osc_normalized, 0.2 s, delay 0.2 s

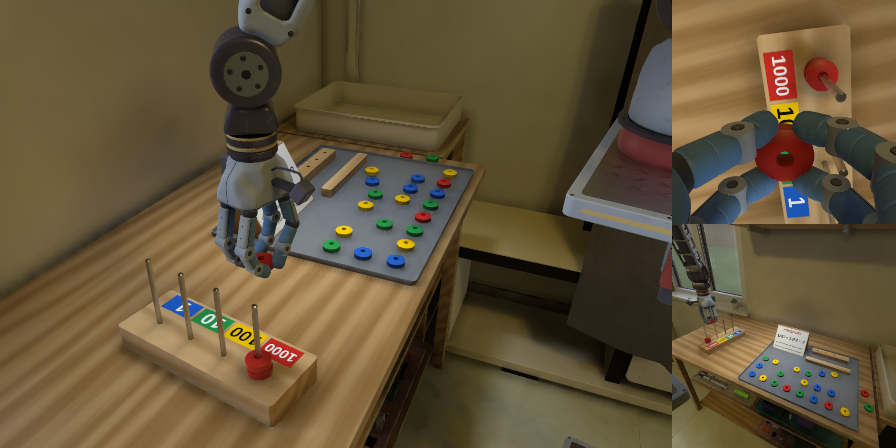R 590 376 197, 0 -1 -100, 7 100 -1, 7, tips 19 -10 145, 18 13 145, -18 12 146, -18 -12 146. Base. Camera 178 822 587, 48 -73 -49, -83 -55 1

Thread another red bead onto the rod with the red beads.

[-0.006, 0.044, 0.009, 0.000, 0.000, 0.000, 1.00, 0.000, 0.000, 0.000, 0.000, 0.000, 0.000, 0.000, 0.000, 0.000, 0.000, 0.000, 0.000, 0.000, 0.000, 0.000]
